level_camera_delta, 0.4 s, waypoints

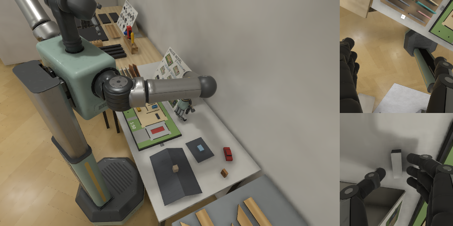R 161 967 888, 5 100 3, -80 6 -60, 34, tips 0 -27 145, 23 25 146, 0 25 147, -23 25 147. L -447 570 1204, 0 100 0, 74 0 -67, 126, tips 0 76 145, 23 -74 147, 0 -74 147, -23 -74 147. Base. Camera 995, 5 73 68, 100 -7 0

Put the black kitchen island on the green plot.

R499518500500499500466t500514500i500486500m500487500r500488500 L500500500500500500500 B500500500
